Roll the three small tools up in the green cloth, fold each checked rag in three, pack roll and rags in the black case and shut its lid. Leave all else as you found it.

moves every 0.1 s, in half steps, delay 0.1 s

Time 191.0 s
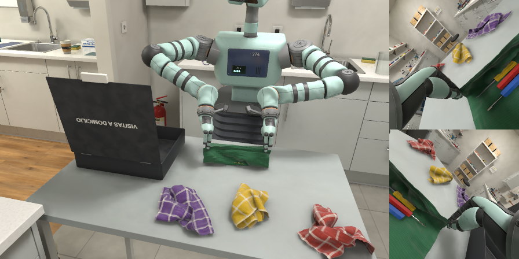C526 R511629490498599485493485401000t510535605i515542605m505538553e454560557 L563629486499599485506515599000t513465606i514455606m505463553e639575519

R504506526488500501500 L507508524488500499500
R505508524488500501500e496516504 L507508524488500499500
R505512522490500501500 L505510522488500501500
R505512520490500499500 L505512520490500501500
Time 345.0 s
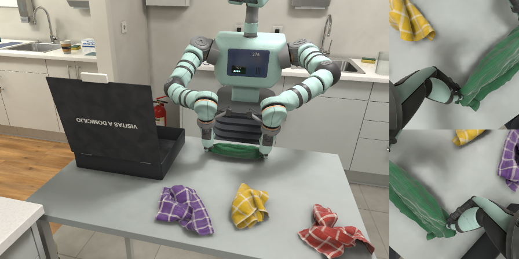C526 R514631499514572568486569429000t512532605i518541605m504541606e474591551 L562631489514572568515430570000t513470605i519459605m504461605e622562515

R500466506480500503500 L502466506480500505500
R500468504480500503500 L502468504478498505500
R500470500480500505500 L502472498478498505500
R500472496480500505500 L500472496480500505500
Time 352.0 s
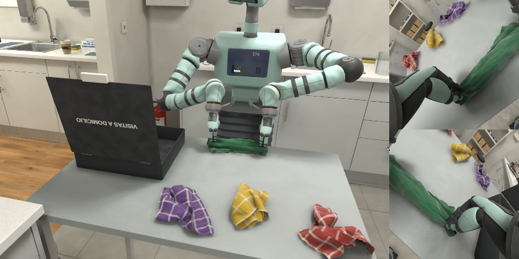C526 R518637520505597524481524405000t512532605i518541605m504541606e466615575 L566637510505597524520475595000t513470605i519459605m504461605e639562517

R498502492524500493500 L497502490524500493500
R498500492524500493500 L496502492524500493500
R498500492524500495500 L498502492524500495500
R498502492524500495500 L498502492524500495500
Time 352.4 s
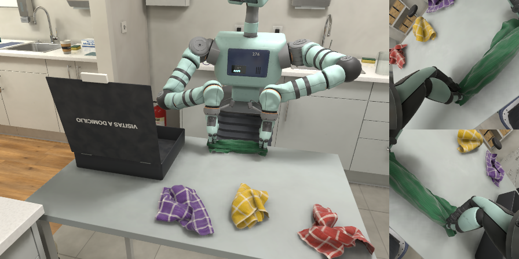C526 R518638518509590542482543412000t512532605i518541605m504541606e467611569 L566638508509590542518457588000t513470605i519459605m504461605e636562517

R501502490524500495500 L498502492524500495500
R501502490524500495500 L499502490524500495500
R498504492524500495500 L497502490524500495500
R497504490524502493500 L497504490524500495500
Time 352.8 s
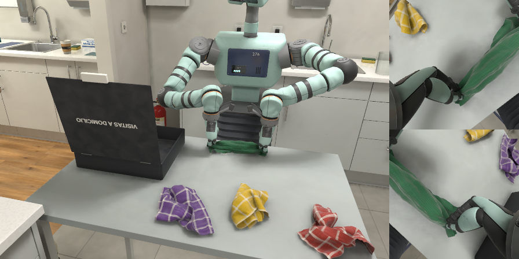C526 R518639516512580559484560422000t512532605i518541605m504541606e468606564 L565639506512580559516440578000t513470605i519459605m504461605e632564516

R497502490524502493500 L497504490524500495500
R499504490522500495500 L499504490524500493500
R499504490522500495500e525492475 L499506490522500493500
R498504492520500495500 L498506492520500495500
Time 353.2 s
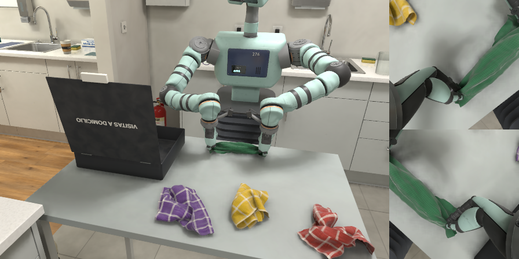C526 R517640514516566573486575435000t512532605i518541605m504541606e472603558 L565640504515566573513425565000t513470605i519459605m504461605e626567515

R498502492516500497500 L498502494516500497500
R500500496512500499500 L498500496512500499500
R500498498508500498500 L498500500508500498500
R500498500
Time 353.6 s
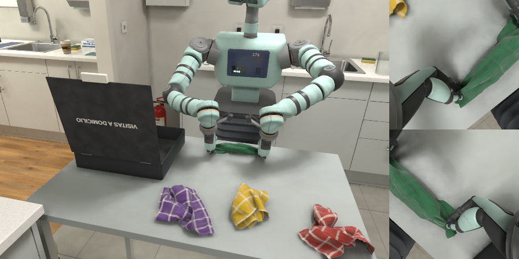C526 R517641512517558580488582443000t512532605i518541605m504541606e475600555 L564641502516558580512418557000t513470605i519459605m504461605e622570515

hold
L502496502500500500500
hold
hold
L500498500
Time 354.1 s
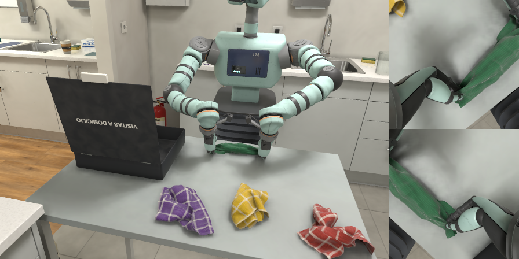C526 R517641512517558580488582443000t512532605i518541605m504541606e475601555 L564641502517558580512418556000t513470605i519459605m504461605e622570515

R500498500502500500500 L500498498502500500500
R498498498e505486490 L500498498
R498496496502500498500e503482490 L498498496502500498500
R498498496504500498500 L498498496504500498500
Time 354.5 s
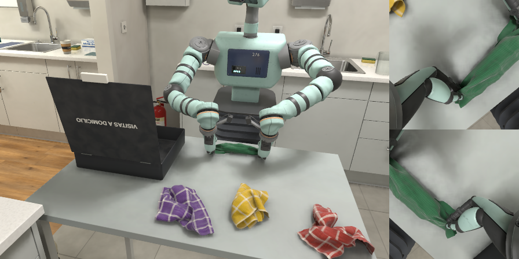C526 R517641511517557581488582444000t512532605i518541605m504541606e476598554 L564641502517556581512417555000t513470605i519459605m504461605e620571515

R498498494 L498498496
R500496494502500500500 L500498494502500500500
R500498496504500500500 L500498496502500500500
R498498498 L500498498502500498500
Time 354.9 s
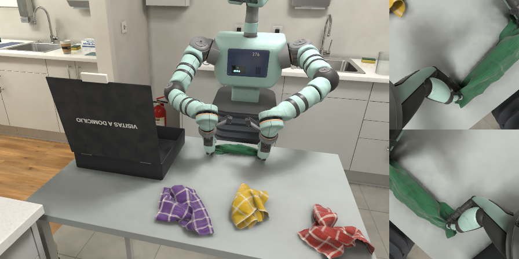C526 R517641510517554582489584447000t512533605i518541605m504541606e478597552 L564641500517554582511416553000t513470605i519459605m504461605e618572515

L500498500502500498500
hold
R500496502 L500496502
hold
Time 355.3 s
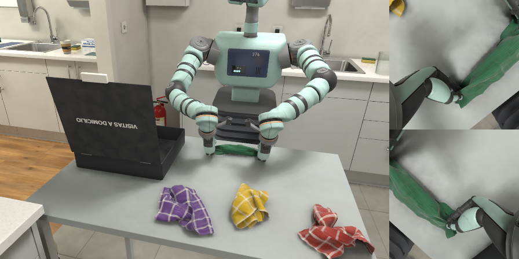C526 R516641509517554583489584448000t512532605i518541605m504541606e478597552 L564641500517553583511415552000t513470605i519459605m504461605e617572515

hold
L502496502
R498496502t502513495i499493497m500499498 L504496502t501486495i498506497m500500499
R498494502t501501498i500505500m500507499 L502496500t500497498i499495500m499491500
R500494500t501492499i500513501m500513500 L500494500t500506499i500488501m500485501
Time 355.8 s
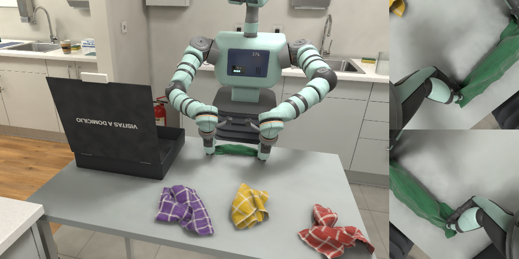C526 R516641509517554583489584448000t512533605i517542605m504542605e478597552 L564641499517553583511415552000t513469605i519458605m504459605e617572515

R500492498t501490500i500513500m500512500 L500492498498500502500t500508500i499486501m500486501
R498488498496500500500 L500490496496500502500t500508500i499490500m500492500
R498486494492500502500t500496500m500505500 L498486494492500502500i499496499m500495500
R497484490488500503500t500499500i500501500 L497482490488500503500t500501500m500496500
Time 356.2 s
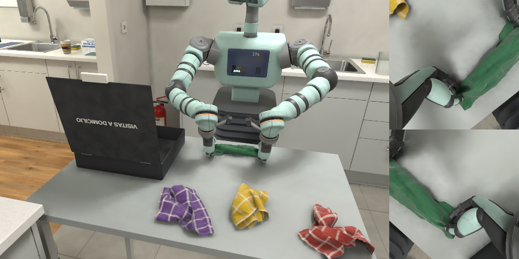C526 R516639508517555581489583446018t513524605i517555605m504554605e478596552 L564640498517555582511417554017t512476604i518445606m504446605e618571515

R497478488480500503500 L497478486482500505500m500499500
R499472486476500505500m500499500 L499472486476500505500m500501500
R499468488472500506500 L497468488472500506500
R497466490470500506500 L497466490470500506500
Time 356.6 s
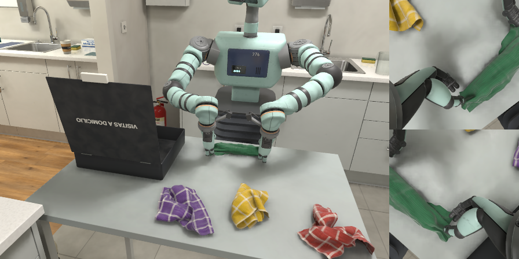C526 R515635504515568572486573433019t513524604i517555605m504555605e474595553 L563635494515568572514427567019t513476605i517445605m504445605e623565515

R498466492470500506500e485508509 L500466492470500506500
R498466494472500506500e489510509 L500466492470500506500
R500470498474500504500 L500470496474500506500
R500474500478500505500 L500474500480500505500
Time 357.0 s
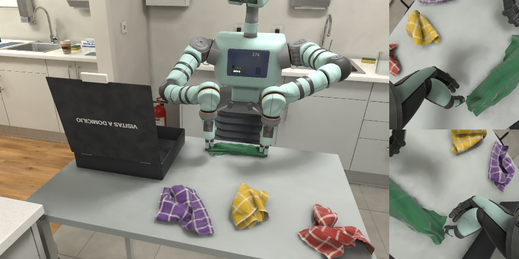C526 R515629501511584554483555418019t513524604i517555605m504554605e470597556 L562629491511584554517445582018t513476605i517445605m504445605e629558515

R500486502488500503500 L500486502488500503500
hold
hold
hold
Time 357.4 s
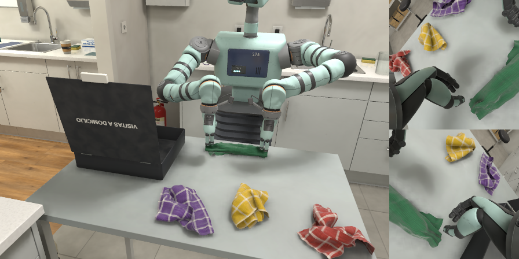C526 R515627501510588547482548414019t513524604i517555605m504554605e469597557 L562627491509588547518452586018t513476605i517445605m504445605e631557515

L500496502
hold
hold
hold
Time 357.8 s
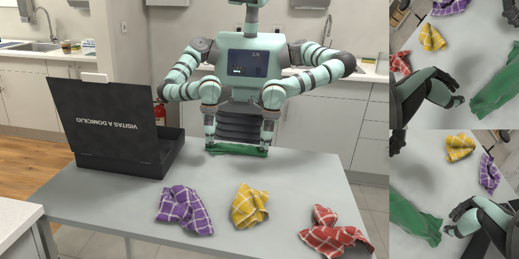C526 R515627501510588547482548414019t513524604i517555605m504554605e469597557 L562627491510588547518452586018t513476605i517445605m504445605e631557515

hold
Re484468493
R502496502e469434488
Re469422486
Re475420486
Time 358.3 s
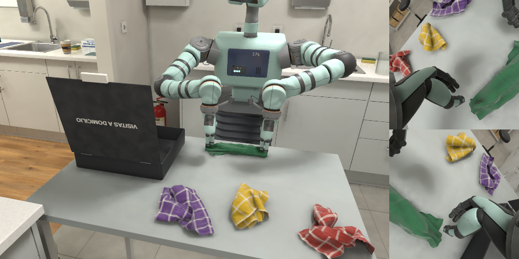C526 R515627501510588547482548414019t513524604i517555605m504554605e463585555 L562627491510588547518452586018t513476605i517445605m504445605e630557516

Re483420487
Re493420488
Re501420486
Re507422488
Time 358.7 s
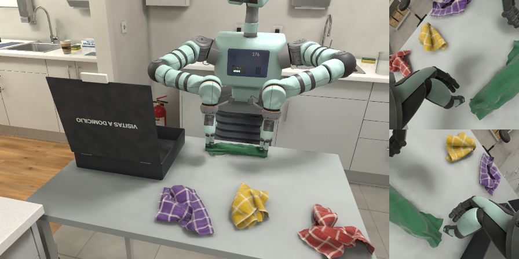C526 R515627501510588547482548414019t513524604i517555605m504554605e461567552 L562627491510587547518452586018t513476605i517445605m504445605e630557515

Re515428489
Re514448493
hold
hold
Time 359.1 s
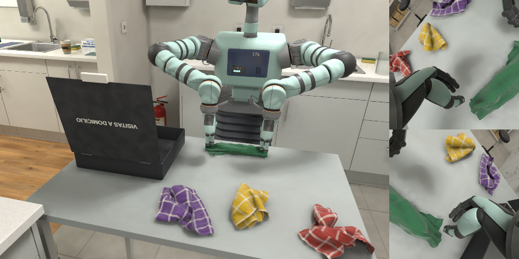C526 R515627501510588547482548414019t513524604i517555605m504554605e463555551 L562627491510588547518452586018t513476605i517445605m504445605e630557516

hold
R500498502 B505501500
L500496502 B516505500
B529509500
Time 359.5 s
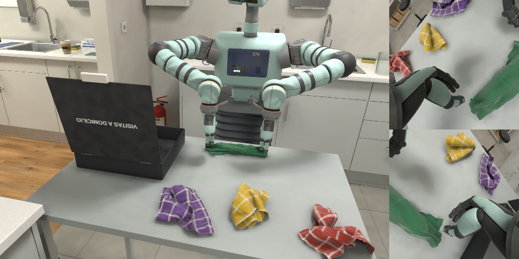C526 R515626500510588547482548414019t513524604i517555605m504554605e463556548 L562626490510588547518452586018t513476605i517445605m504445605e630557512

B540511501
B546513501
B548514501
B545513501
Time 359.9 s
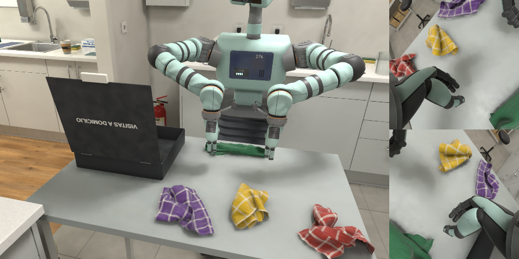C526 R516627479510588547482548414019t513524604i517555605m504554605e465556527 L564627470510587548518451585018t513476605i517445605m504445605e632557492

B537511500
B526508500
B513504500
hold
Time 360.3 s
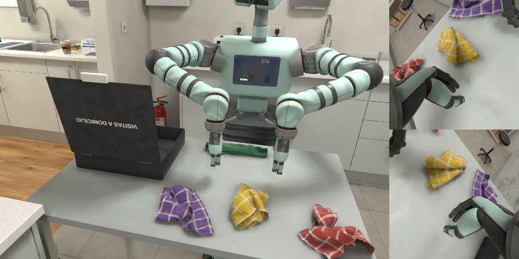C526 R518627464510588547482548414019t513524604i517555605m504554605e465555515 L565627454509587548518451585018t513476605i517445605m504445605e634556480

hold
hold
hold
hold
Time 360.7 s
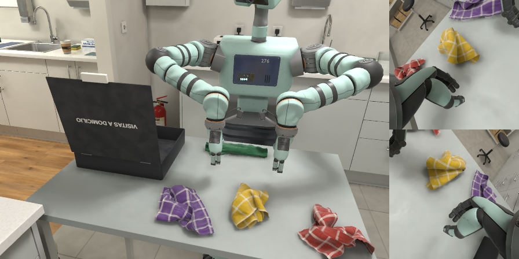C526 R518626466510588547482548414019t513524604i517555605m504554605e466555515 L565626456509588547518452586018t513476605i517445605m504445605e633557480

hold
hold
hold
hold
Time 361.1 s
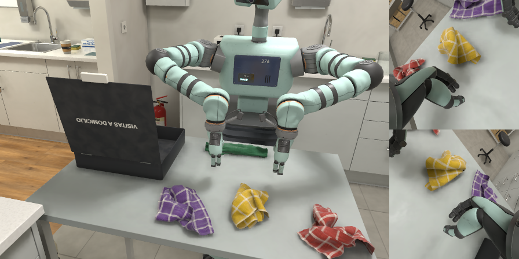C526 R518627465510588547482548414019t513524604i517555605m504554605e466555515 L565627455509587548518451586018t513476605i517445605m504445605e634557480

hold
B506500500
B517500500
B528500500
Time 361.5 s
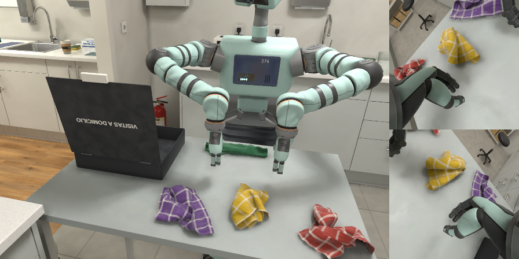C526 R518626464510588547482548414019t513524604i517555605m504554605e465556511 L565626454509588547518452586018t513476605i517445605m504445605e633557477

B531500500
B526500500
B513500500
hold
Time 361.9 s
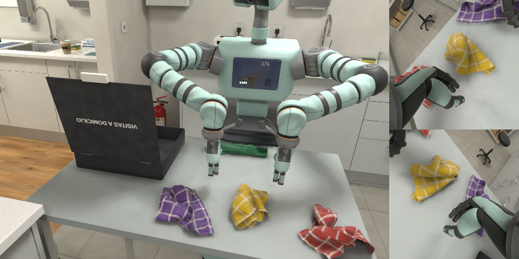C526 R515628449510587548482549415019t513524604i517555605m504554605e463555501 L562628439510587548518451585018t513476605i517445605m504445605e631557466

hold
hold
hold
hold
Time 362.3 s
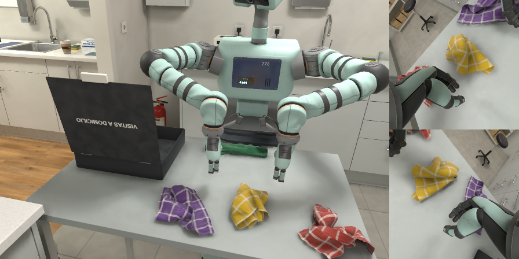C526 R515626453510588546482547414019t513524604i517555605m504554605e463555502 L563626443509588547518452586018t513476605i517445605m504445605e631557467

hold
hold
hold
hold
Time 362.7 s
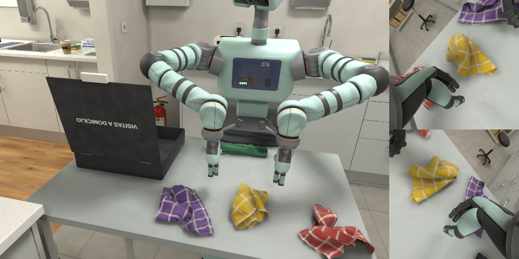C526 R515627451510588547482548414019t513524604i517555605m504554605e463555502 L562627441509587548518451586018t513476605i517445605m504445605e631557466

hold
Lt500503501i500496502m500502499
Lt500513502i499485503m500512490
Lt500524501i497474501m501517475
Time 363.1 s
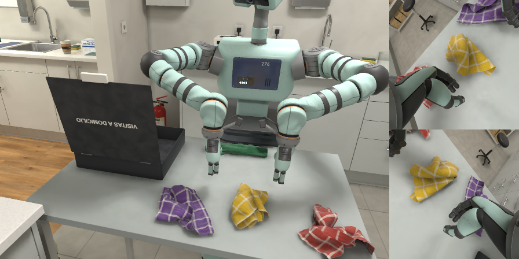C526 R515627451510588547482548414019t513524604i517555605m504554605e463556502 L562627442509587547518452586021t512478605i517442606m504447604e631557467

Lt501529498i496473497m502515464
Lt500522497i496482496m501506471
hold
Lm500499494
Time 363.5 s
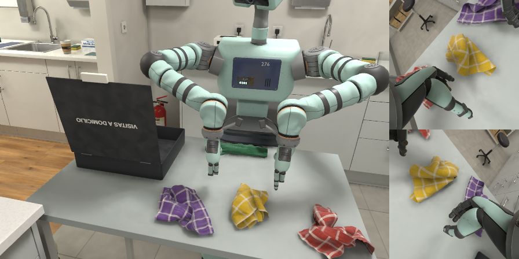C526 R515627452510588547482548414019t513524604i517555605m504554605e463555502 L562627442509588547518452586056t513507604i513413605m505464566e631557467

hold
hold
Rt500497501i500504501m500498499
Rt500488502i499515502m500488490
Rt500476501i497526500m501483475
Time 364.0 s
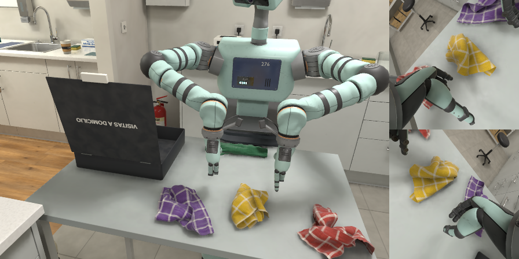C526 R515627451510588547482548414021t513522605i517558606m504553604e463555502 L562627442509587548518452586060t512510603i513411604m505463563e631557467

Rt500471498i496527497m501486464
Rt500478497i496519497m501494471
Rm500500485
Rm500500494
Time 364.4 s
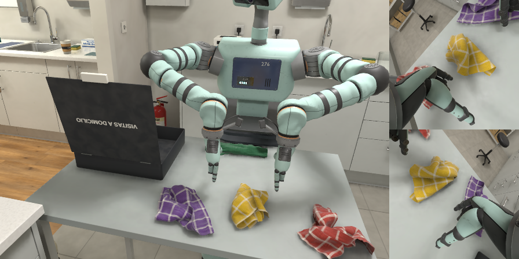C526 R515627451510588547482548414057t513493604i513588604m505536566e463555502 L562627442509587547518452586060t512510603i513411604m505463563e631557467

Rt500498499
Rt500502501i500498501 Lt500494501i500502501
R500494502498500500500t500507501i500492501 L502496498498500504500t500488501i500507501
R498492500494498498500t500513501i500488501 L502496494498502506500t500485501i500511501
